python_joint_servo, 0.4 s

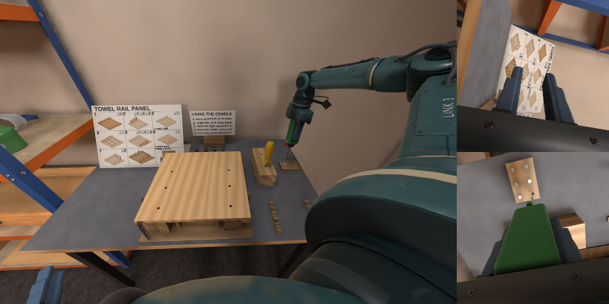R joints -35 117 12 73 119 -75 -71, 428 -571 201, -2 0 -100, -88 48 2, 42. L joints 20 65 -82 130 -65 -74 22, 395 236 111, 100 -2 -2, 2 1 100, 26. Torso joints 361. Base. Head -32 38. Camera 103 -46 541, 67 -42 -62, -53 -85 0
right.servo_j([-0.605, 2.041, 0.214, 1.283, 2.075, -1.308, -1.232])
right.gripper.move(0.042)
left.servo_j([0.356, 1.136, -1.428, 2.266, -1.139, -1.294, 0.385])
left.gripper.move(0.026)
torso.move(0.361)
base.move(0.000, 0.000, 0.000)
head.move(-0.559, 0.665)

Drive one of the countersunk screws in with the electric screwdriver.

right.servo_j([-0.413, 2.021, 0.143, 1.395, 2.031, -1.382, -1.164])
right.gripper.move(0.032)
left.servo_j([0.355, 1.136, -1.429, 2.264, -1.141, -1.295, 0.387])
